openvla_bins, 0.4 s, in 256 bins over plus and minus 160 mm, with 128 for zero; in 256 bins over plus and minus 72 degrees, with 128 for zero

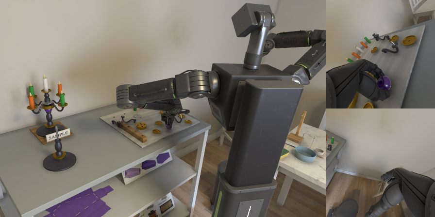R 526 -242 1500, -9 91 41, -24 -42 87, 81, tips 13 -10 103, 18 89 104, 3 90 105, -11 90 102, -24 88 86. L 33 99 1443, -9 90 42, 25 43 -87, 31, tips 13 -16 105, 20 -60 105, 5 -59 105, -8 -34 51, -17 -33 46. Base. Camera 1543, 9 -91 -42

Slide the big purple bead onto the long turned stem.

128 128 128 128 128 128 255 128 128 128 128 128 128 128 128 128 128 128 128 128 128 128 82 105 80 128 127 128 53 128 126 128 128 128 128 128 128 128 128 127 126 127 127 126 128 128 128
